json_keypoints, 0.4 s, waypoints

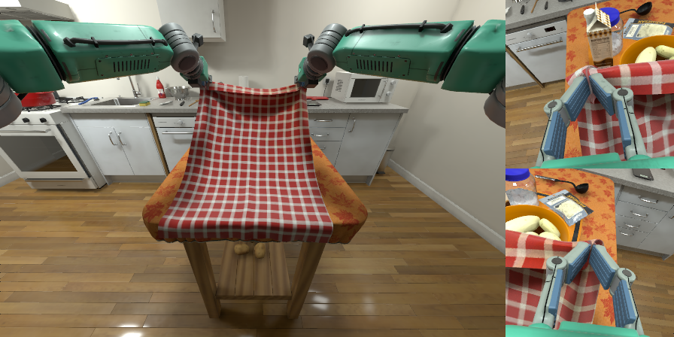R 827 -179 1194, 91 1 -41, 0 -100 -1, 3. L 825 177 1196, 91 -1 -40, 0 -100 1, 3. Base. Head 0 32. Camera 135 0 1255, 85 0 -53, 0 -100 0
{"right": {"points": [717.0, -179.3, 1243.5, 826.5, -167.1, 1194.5, 826.6, -190.2, 1194.3]}, "left": {"points": [714.9, 177.7, 1244.9, 824.6, 165.1, 1196.5, 824.8, 188.5, 1196.3]}, "base": [0.0, 0.0, 0.000], "head": [0.001, 0.550]}

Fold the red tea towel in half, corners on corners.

{"right": {"points": [723.5, -180.4, 1243.7, 833.0, -169.7, 1194.7, 833.1, -189.7, 1194.6]}, "left": {"points": [720.4, 177.6, 1245.1, 830.1, 166.8, 1196.7, 830.2, 186.8, 1196.5]}, "base": [0.8, 0.3, 0.000], "head": [0.004, 0.550]}
